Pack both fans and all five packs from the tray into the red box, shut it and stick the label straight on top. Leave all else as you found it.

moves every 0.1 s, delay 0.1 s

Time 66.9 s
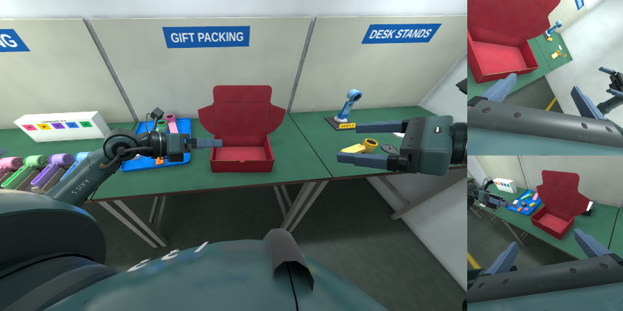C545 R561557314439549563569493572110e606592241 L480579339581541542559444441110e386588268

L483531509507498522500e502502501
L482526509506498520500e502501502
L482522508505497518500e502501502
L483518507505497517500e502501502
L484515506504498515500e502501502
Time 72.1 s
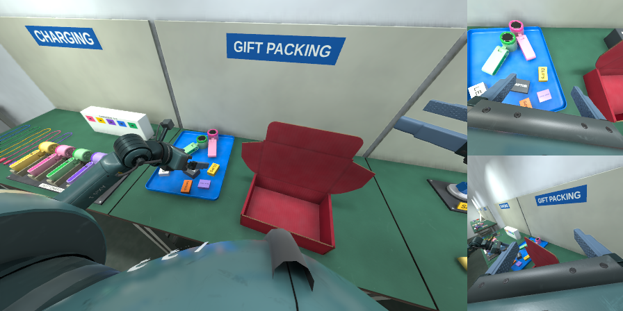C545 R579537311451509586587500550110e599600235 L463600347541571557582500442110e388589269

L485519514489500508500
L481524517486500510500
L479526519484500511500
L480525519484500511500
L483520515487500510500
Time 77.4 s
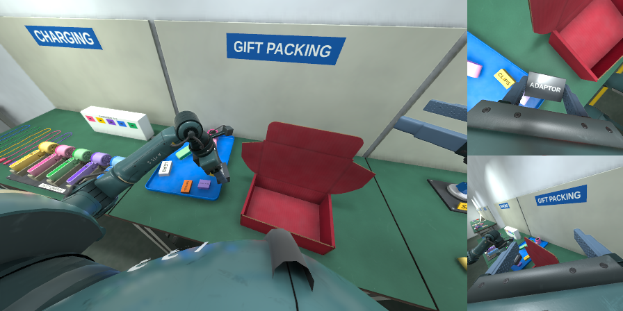C545 R579537311451509586587500550110e599600235 L489607334533594508521501402066e410588299

L534499480500518500500e527504511
L534499480500518500500e526501512
L534499480499518499500e523494515
L534498480499518499500e523491515
L534500481500518500500
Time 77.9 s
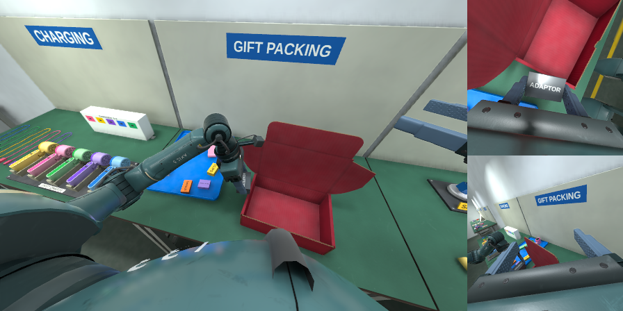C545 R579537311451509586587500550110e599600235 L508606324534594496487500401066e424589305

L532502481500518500500
L523506487500513500500
L512509493500506499500
L504507497500502499500
L501503499
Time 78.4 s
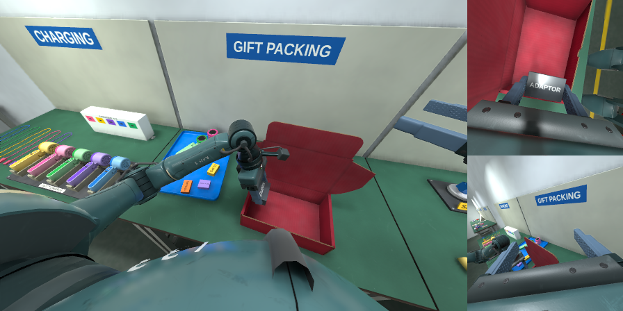C545 R579537311451509586587500550110e599600235 L520609317532594488465500406066e436588309

hold
hold
L500506501
L500515501
L500525500
L500531500
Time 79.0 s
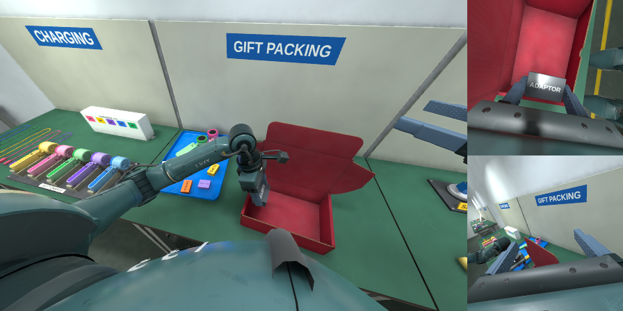C545 R579537311451509586587500550110e599601235 L520613317532594488465500406066e435589308

L500534501
L500533501
L500528501
L500521500e500508492
L501514500
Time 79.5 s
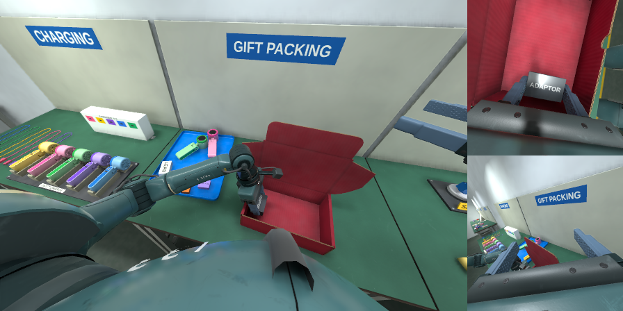C545 R579537311451509586587500550110e599600235 L520629317532594488465500406066e433594303

L501510500500500500511
L500505500
hold
hold
hold
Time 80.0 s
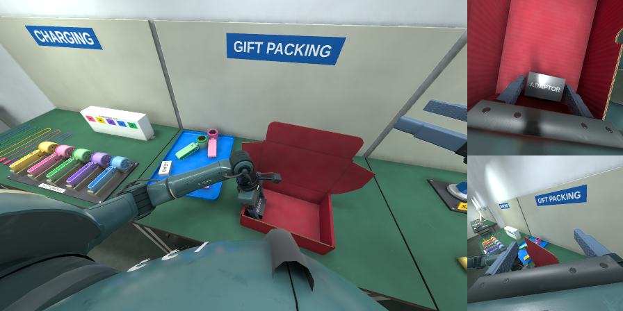C545 R579537311451509586587500550110e599600235 L520634317532594488465500406077e433595301

hold
L500492500
L500481500
L500466500
L498456501500500500497
L491453504500498500496
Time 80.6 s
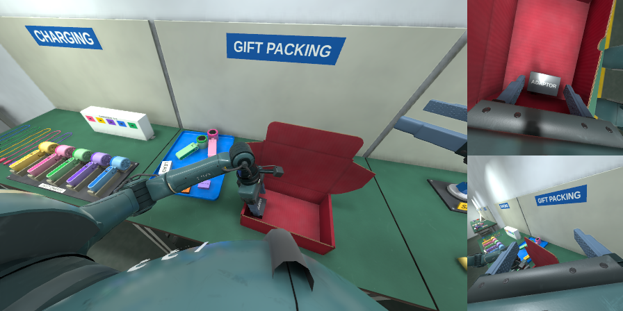C545 R579537311451509586587500550110e599600235 L520624317532594488465500406077e433593304

L481458508500494500500
L466473513499490500497e475492500
L454489519499487500500e462496492
L451498526500485500497e458495488
L453500532500484501500e461492489
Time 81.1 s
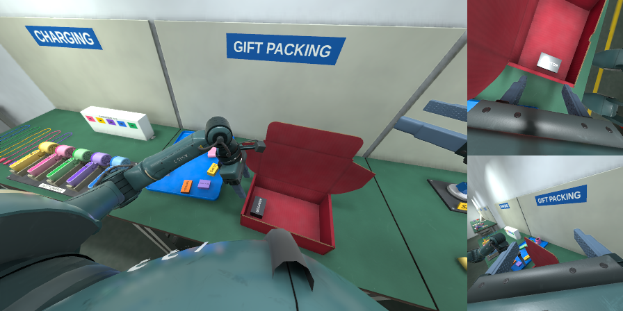C545 R579537311450509586587500550110e599600235 L504608324534594494481500402067e423587306

L456500536500484501500e468491491
L459500540499484500500
L461500543500484500500
L463500544500484500500
L464500545500484501500
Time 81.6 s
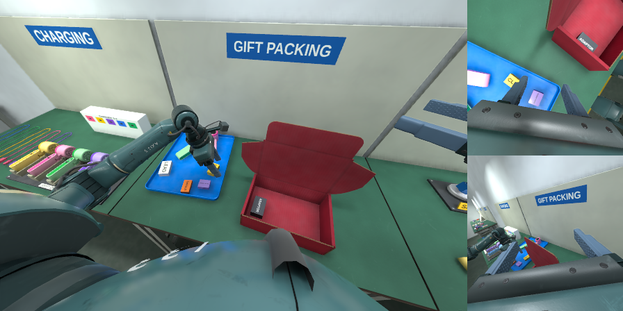C545 R579537311451509586587500550110e599600235 L482608345534594504511500401067e407582302

L464500545500485501500
L464500545501485500500
L464499545501484500500
L464499546500484500500
L464500546500484501500
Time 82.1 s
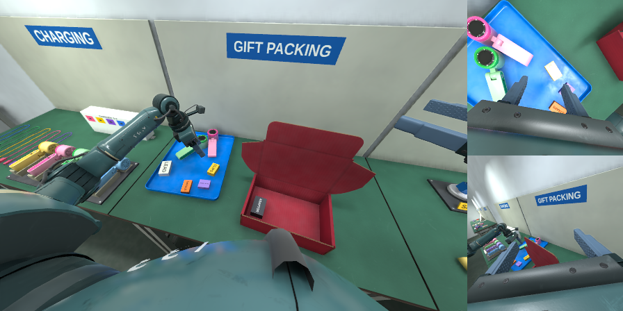C545 R579537311451509586587500550110e599600235 L462607369532594513539500408067e403577303

L465501545501485501500
L466503544501485500500
L471511540501486500500
L478520534501489501500
L490523521500494501500
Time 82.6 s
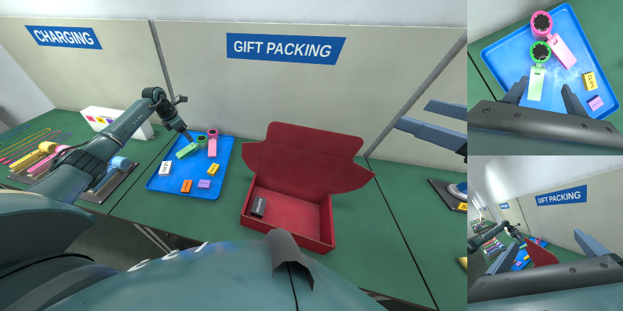C545 R579537311451509586587500550110e599600235 L445610392527594521562499422067e407572309

L499521508
L503512502
L502505500
hold
hold
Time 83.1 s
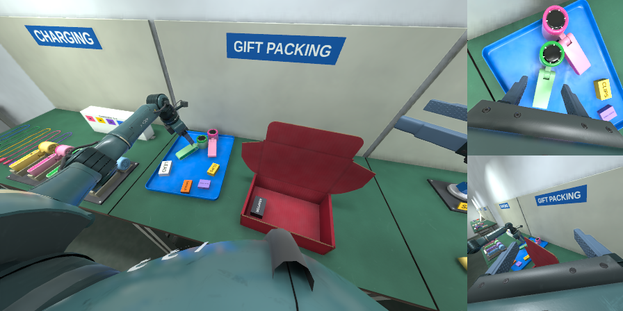C545 R579537311451509586587500550110e599600235 L443617396526594522565500424067e412573311

L501505500501500500497
L503512500
L505521501500499500497e509510499
L506527501
L506528502500499500497
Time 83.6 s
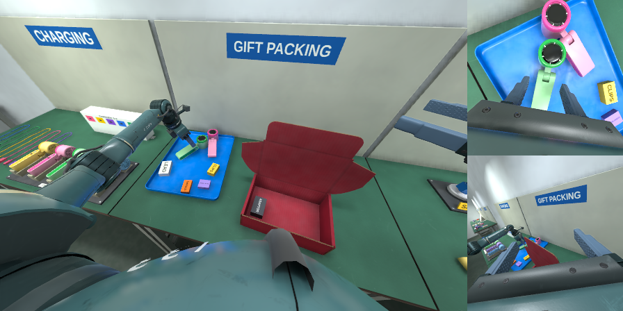C545 R579537311451509586587500550110e599600235 L445624396526594522565500424061e413575310

L504525502
L503519502500500500497
L502513502
L501506501
hold
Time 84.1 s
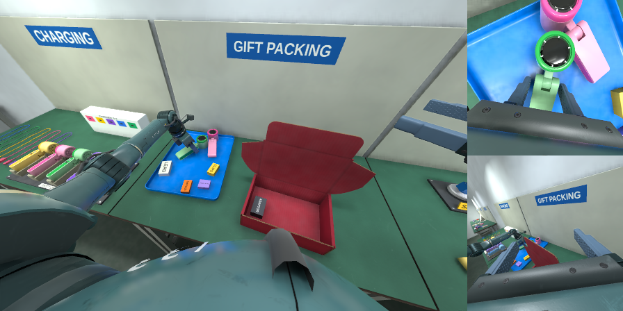C545 R579537311451509586587500550110e599600235 L447634397526594522566500424055e418578311

hold
L500500500500500500497
hold
L500500500500500500497
hold
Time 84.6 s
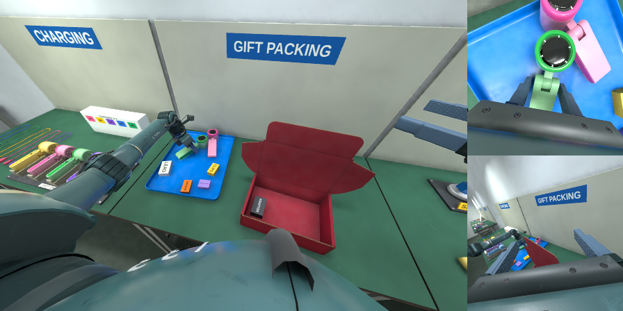C545 R579537311451509586587500550110e599600235 L447634397526594522566500424049e418578311

L500500500500500500497
hold
L500500500500500500497
hold
L500500500500500500497
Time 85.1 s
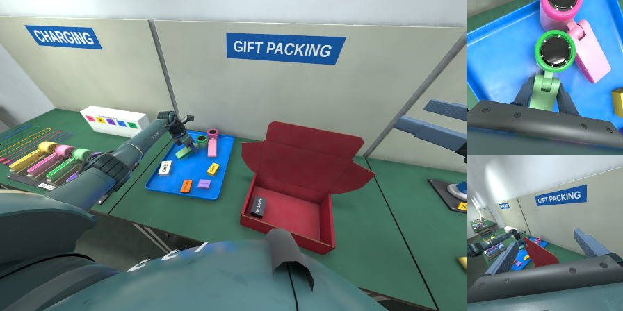C545 R579537311451509586587500550110e599600235 L447634397526594522566500425043e418578311

hold
L500500500500500500497
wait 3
L499491499
L497481498
L496466497
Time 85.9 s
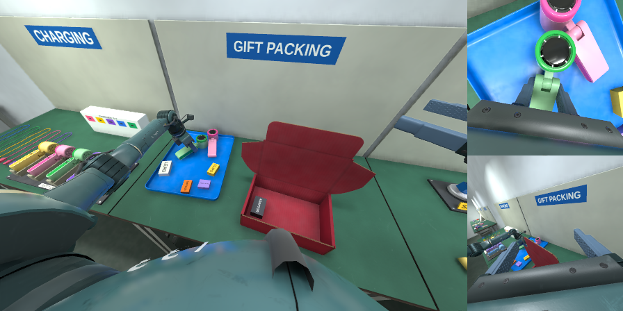C545 R579537311451509586587500550110e599600235 L446631396526594522566500425040e416577310

L496456494
L500453486500503500500
L507459476500507500500
L517472465500512500500
L526484456500516499500e485508485
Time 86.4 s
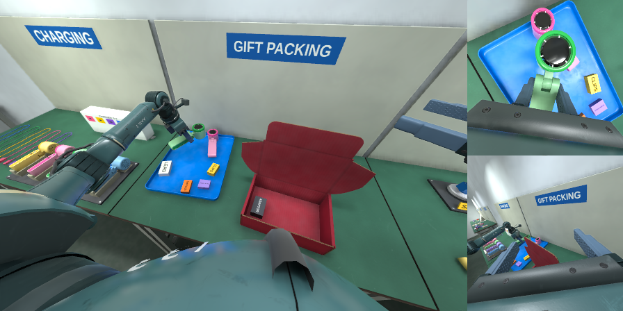C545 R579537311451509586587500550110e599600235 L447611389527594521560501420040e408574308

L531494451500518499500
L533498451499518500500
L533500451499518500500
L533499450499518499500
L533500450499518499500
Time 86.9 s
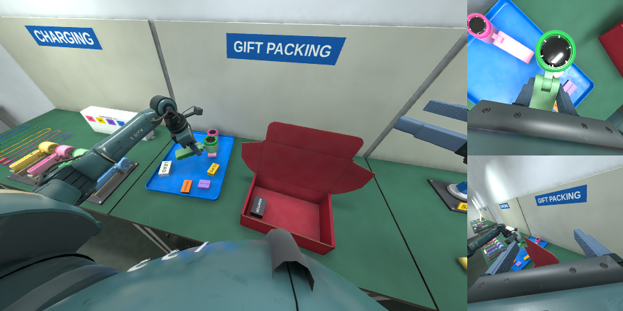C545 R579537311451509586587500550110e599601235 L464608363532594512532501405040e401578301

L534500451500518499500
L535499452500518499500
L536498454499517500500
L539499456499515500500
L542499460500513500500e526514507
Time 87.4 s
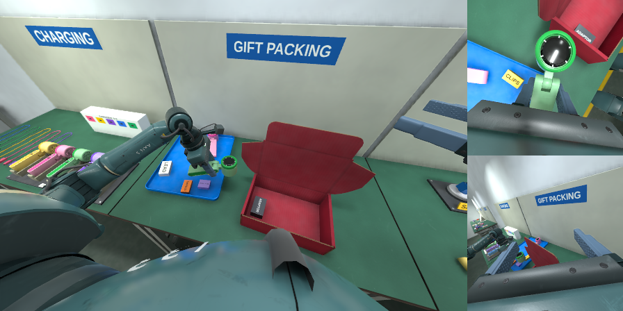C545 R579537311451509586587500550110e599601235 L482608338534594501501500400040e403581300

L544498464500511500500e532515509
L546498467500510499500
L548498471500509499500
L550498472499508500500
L551498474499507500500
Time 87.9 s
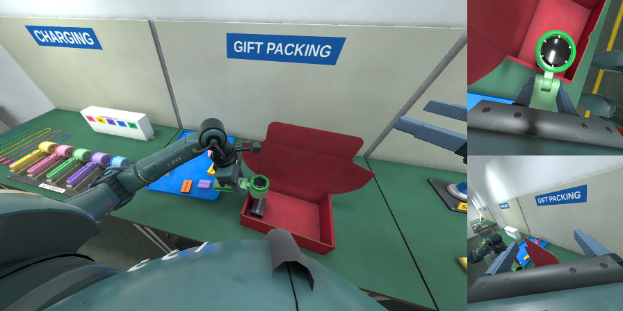C545 R579537311451509586587500550110e599601235 L507608320534594494481501402040e420588304

L551498475500506499500
L550498474500506499500e549504503
L550498474500506500500e550502500
L549499475500506500500e548499498
L546501477500506499500e543497496
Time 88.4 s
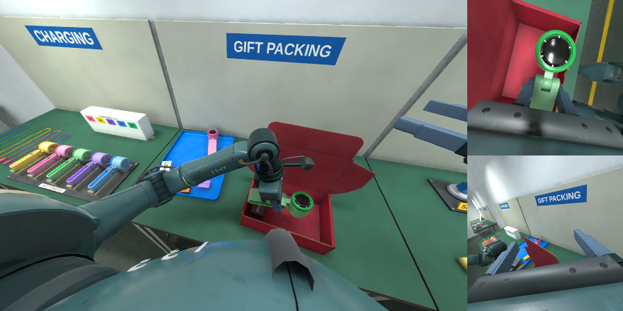C545 R579537311451509586587500550110e599601235 L534607306532594490470500405040e447590308

L531506484500504499500
L516509492
L505507498500501499500
L501503500
hold
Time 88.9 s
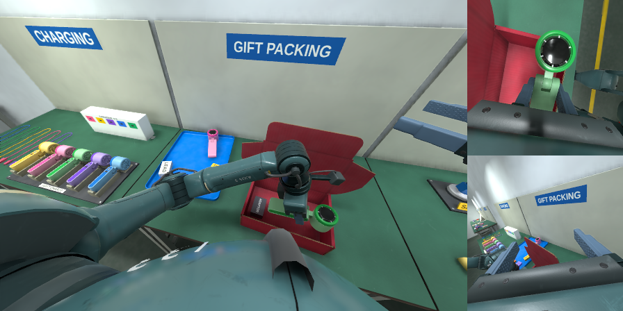C545 R579537311451509586587500550110e599601235 L546611300532594488465500406040e460589306

hold
L500506501
L500514501
L499524500
L499530500
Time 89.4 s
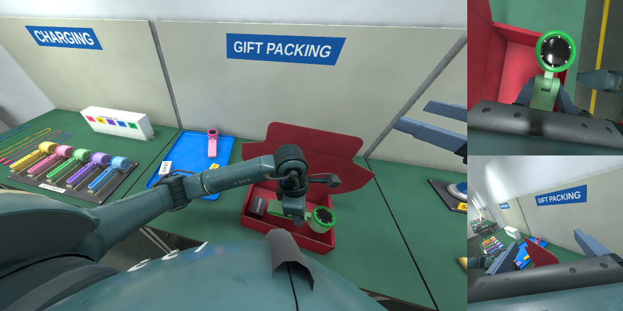C545 R579537311451509586587500550110e599601235 L546615300532594488465500406040e459590305

L499533501
L499533501500499500500
L500527500
L500521500e498508492
L500514500
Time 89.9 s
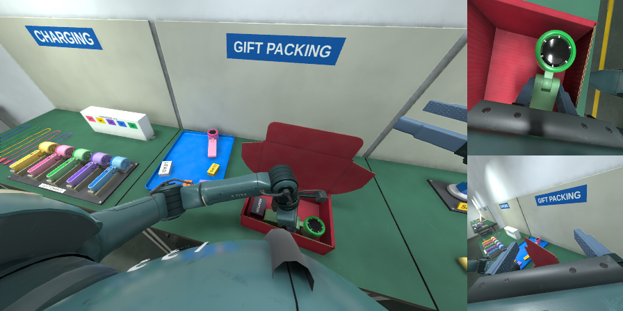C545 R579537311451509586587500550110e599601235 L545631300532594488466500406040e455595301

L500509500500500500511
L500505500
hold
hold
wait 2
L500492500
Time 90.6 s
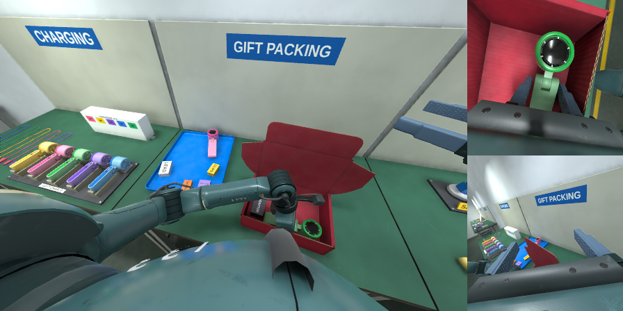C545 R579537311451509586587500550110e599601235 L545635300532594488465500406051e454597299

L500481500
L500467500
L499457501500500500532
L494453503
L487456507499501500500e498488512
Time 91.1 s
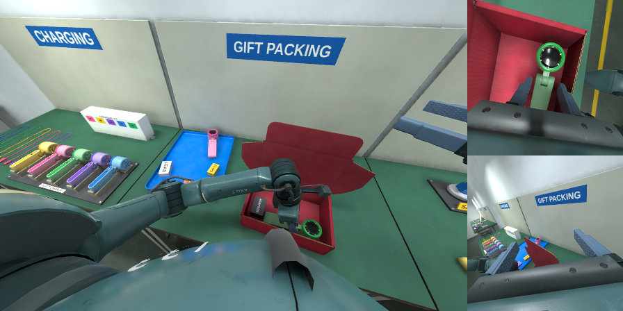C545 R579537311451509586587500550110e599601235 L545620301532594489465501406051e456591305

L473470515499501498500e480495508
L460486522498501497500
L453497525498500496500
L453500525498500496500
L453500525498501496500
